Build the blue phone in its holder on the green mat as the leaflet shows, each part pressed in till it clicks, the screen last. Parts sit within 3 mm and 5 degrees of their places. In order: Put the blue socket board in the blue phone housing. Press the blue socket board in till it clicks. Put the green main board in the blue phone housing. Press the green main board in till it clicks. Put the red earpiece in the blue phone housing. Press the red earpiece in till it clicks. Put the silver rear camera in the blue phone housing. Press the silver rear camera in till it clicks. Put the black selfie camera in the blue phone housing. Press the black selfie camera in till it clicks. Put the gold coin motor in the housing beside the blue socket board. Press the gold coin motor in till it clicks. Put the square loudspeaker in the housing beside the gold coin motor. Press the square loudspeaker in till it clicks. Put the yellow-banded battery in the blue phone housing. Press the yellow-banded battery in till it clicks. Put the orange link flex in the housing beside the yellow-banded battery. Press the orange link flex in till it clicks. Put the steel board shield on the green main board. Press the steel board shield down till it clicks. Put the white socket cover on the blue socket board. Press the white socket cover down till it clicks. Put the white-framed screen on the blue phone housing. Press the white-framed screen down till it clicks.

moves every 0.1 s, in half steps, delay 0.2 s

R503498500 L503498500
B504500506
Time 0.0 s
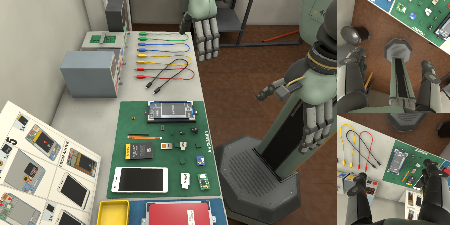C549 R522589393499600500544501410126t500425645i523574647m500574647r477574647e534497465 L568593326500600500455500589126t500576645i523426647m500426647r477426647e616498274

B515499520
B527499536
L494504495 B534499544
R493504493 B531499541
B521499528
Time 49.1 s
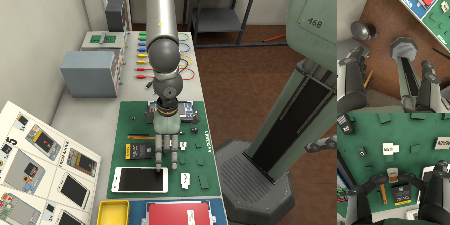C549 R503650344500599487501487401015t500481629i523595635m500515631r477595635e496555423 L586593292500600500443500582126t500576645i523426647m500426647r477426647e648502257

R478490591508498500500e498482561
R475498606508498500500
R474498607508496500500
R474500604508496500500
R478506597510498501500
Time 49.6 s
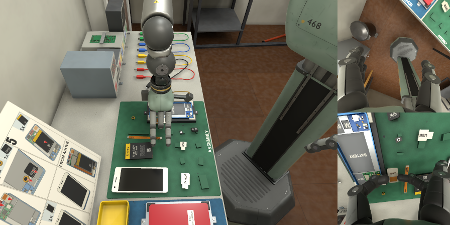C549 R498646366500600495503495400015t500481629i523595635m500515631r477594635e496549437 L586593292500600500443500582126t500576645i523426647m500426647r477426647e649503257

R483518577
R489526547503498500500
R497518521
R500504506
hold
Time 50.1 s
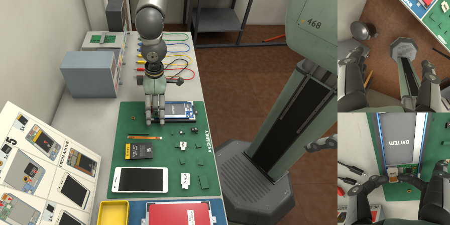C549 R492650386500600500505500400015t500481629i523595635m500515631r477594635e499550453 L586593292500600500443500582126t500576645i523426647m500426647r477426647e649503257

hold
hold
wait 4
R501502499
R501506499500502500500
R501506501
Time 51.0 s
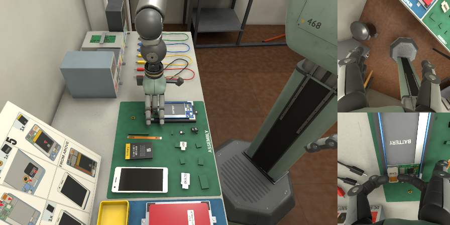C549 R492651386500600500505500400015t500481629i523595635m500515631r477594635e499551454 L586593292500600500443500582126t500576645i523426647m500426647r477426647e648503257

R501504501
hold
hold
Rt500501499i500502498m500498499
Rt500501500i500501499m500499500
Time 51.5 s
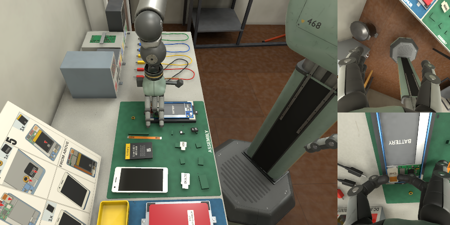C549 R492652385500600500504500400015t500481629i523595635m500515631r477594635e499551453 L586593292500600500443500582126t500576645i523426647m500426647r477426647e648503257

Rt500499500i500501500m500501500
hold
Rt500498500m500502500
Ri500501500m500502500
Rt500497500i500501500m500503500
Rt500497500
Rt500497500
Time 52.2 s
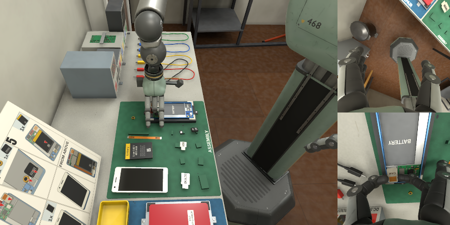C549 R492652385500600500504500400018t500480629i523595635m500516631r477594635e499551453 L586593292500600500443500582126t500576645i523426647m500426647r477426647e648503257

hold
R501498501t500499500
R501492501i500499501e500492500
R501486501t500501500i500503498m500501500r500503498e498488496
Rt500502500i500505496r500506496
Ri500506495r500506496
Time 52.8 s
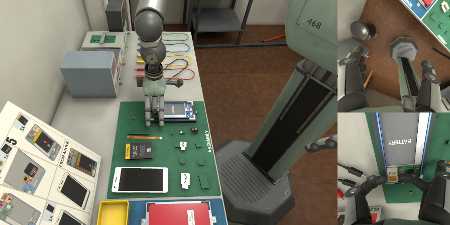C549 R492652385500600500504500400023t500477629i523595636m500518631r477594635e499551453 L586593292500600500443500582126t500576645i523426647m500426647r477426647e648502257

Rr500505496
Ri500504497
R502498504r500502498
R501498520
R500502533i500502498
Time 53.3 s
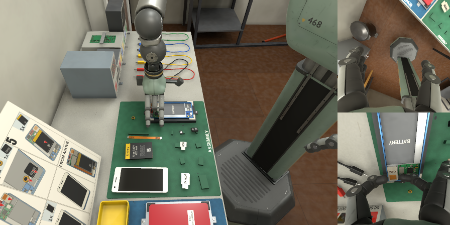C549 R492651385500600500504500400022t500479629i523601631m500519631r477601630e499550453 L586593292500600500443500582126t500576645i523426647m500426647r477426647e648502257

R501512525
R502520510
R501520501
R503524503
hold
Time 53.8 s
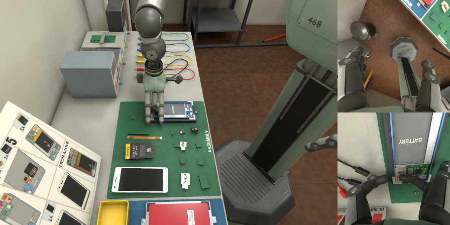C549 R492652390500600500504500400021t500479629i523601631m500518629r477602629e500551457 L586593292500600500443500582126t500576645i523426647m500426647r477426647e648502257

Rm500504506
Rm500505507
Rm500506508
R502512510t500498500m500510509
R502496507t500494500m500515510
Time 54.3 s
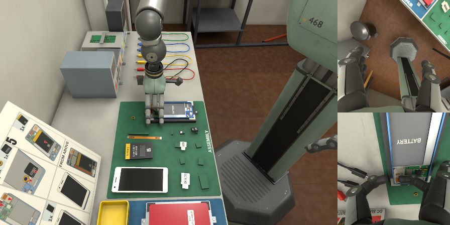C549 R492654389500600499504499400019t500479629i523601631m500516625r477602629e500551457 L586593292500600500443500582126t500576645i523426647m500426647r477426647e648502257

R503478506t500491500m500521509
R507468493500502500500t500489500m500525506
R513466480497504500500t500488505m500522505
R524474462496506502500t500487510m500509506
R532484448496508502500t500488513m500503510
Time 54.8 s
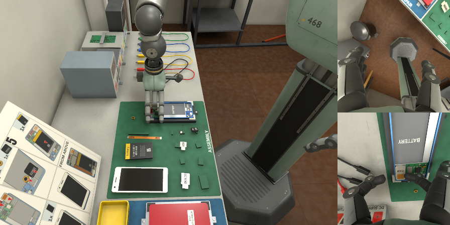C549 R492650389500600499503499400044t500472629i523601631m500534635r477602629e501550458 L586593292500600500443500582126t500576645i523426647m500426647r477426647e648502257

R537494439496508499500e486498451
R537498436496508499500t500496506e485496443
R537498436494510500500e488506442
R537498436494510500500e491512445
R537498436494510500500m500499500e492510441
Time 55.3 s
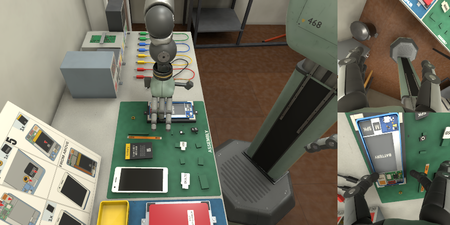C549 R500646375500600495497495400070t500456643i523601631m500544645r477602629e498549448 L586593292500600500443500582126t500576645i523426647m500426647r477426647e648502257

R536498438496508502500t500499500e494508439
R536500438496508502500t500499500e495508444
R535500442494508500500e498506446
R527504457497508500500
R517508472
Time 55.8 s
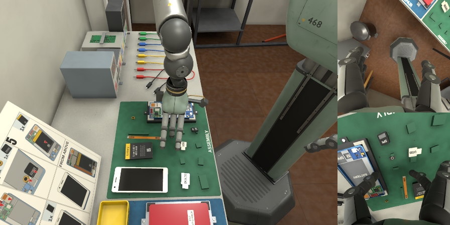C549 R510646358499600491488491401069t500456644i523601631m500543645r477602629e496551433 L586593292500600500443500582126t500576645i523426647m500426647r477426647e648502257

R508504488
hold
hold
hold
R501500501
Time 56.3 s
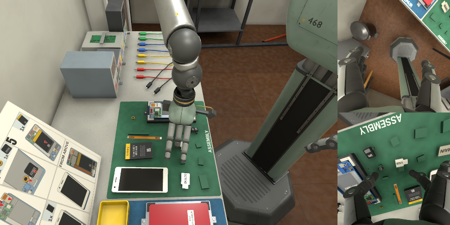C549 R514647351498600490484490402070t500456644i523601631m500543645r477602629e496552425 L586593292500600500443500582126t500576645i523426647m500426647r477426647e648502257

hold
R501500501
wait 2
R500510503
R500518503
R503516503
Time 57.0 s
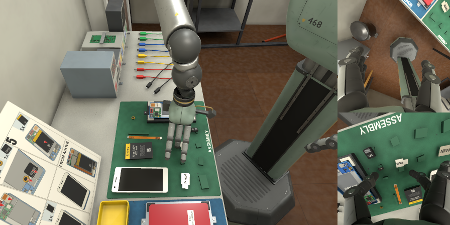C549 R514648351498600490484490402070t500456644i523601631m500543645r477602629e496553425 L586593292500600500443500582126t500576645i523426647m500426647r477426647e648502257

R501510501
hold
hold
hold
hold
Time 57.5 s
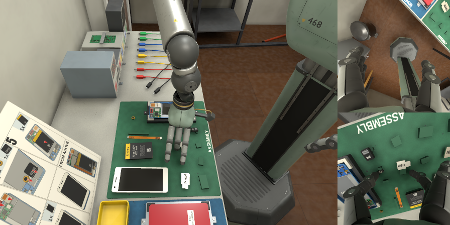C549 R514651351498600490484490402070t500456644i523601631m500543645r477602629e496555425 L586593292500600500443500582126t500576645i523426647m500426647r477426647e648502257

hold
R501498501
R501496501
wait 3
R501500496
R500500489
R498498479
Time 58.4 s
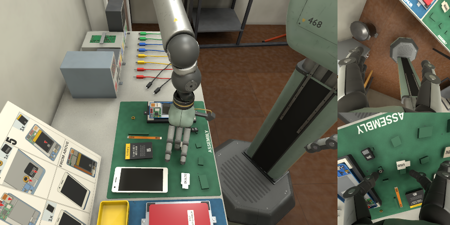C549 R514651351498600490484490402070t500456644i523601631m500543645r477602629e496555425 L586593292500600500443500582126t500576645i523426647m500426647r477426647e648502257

R496498472
R496498475
R499498483
R501492496
R502484504
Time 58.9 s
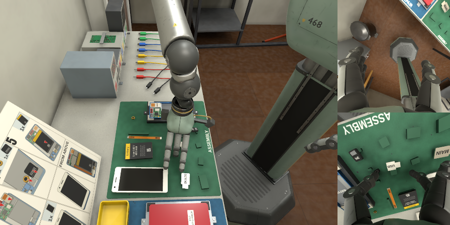C549 R513651345498600490484490402070t500456644i523601631m500543645r477602629e496555420 L586593292500600500443500582126t500576645i523426647m500426647r477426647e648502257

R500478506
R502476504
R501484501
hold
hold
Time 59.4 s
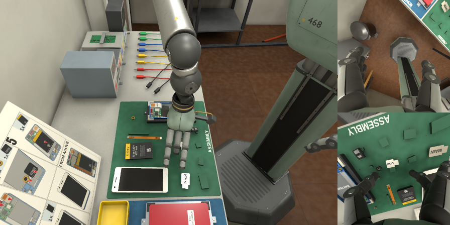C549 R513647345498599490485490402070t500456644i523601631m500543645r477602629e496553420 L586593292500600500443500582126t500576645i523426647m500426647r477426647e648502257

hold
R502498504500492500500t500501498i500502498m500498498
R503496506500482500500t500505493m500495493
R502498507503468500500t500508489m500492489
R503498508503454500500t500510487m500490487e500486494
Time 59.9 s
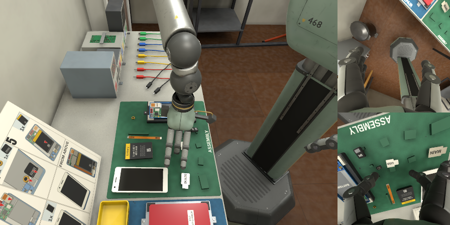C549 R513646345499600490489490401068t500456643i523601631m500542644r477602629e496553420 L586593292500600500443500582126t500576645i523426647m500426647r477426647e648502257

R502498510503446500500t500510490m500490491
R502498510503444500500m500490495
R503500511503444500500m500490499
R505498510501444501500t500503500m500489500
R505498510503444503500t500503501m500489500
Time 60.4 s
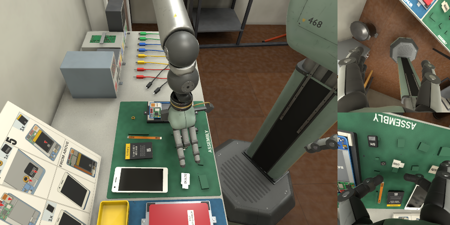C549 R513646347503600493533493406040t500470629i523600631m500527631r477602629e496550420 L586593292500600500443500582126t500576645i523426647m500426647r477426647e648502257

R505498510503446503500t500505502m500495500e501482487
R505498510501446501500t500508501m500495500
R503498508501444501500t500511500m500497500
R505500510501444501500t500502499i500502498m500495498
R505498510501444501500t500510494i500499500m500482489r500496503
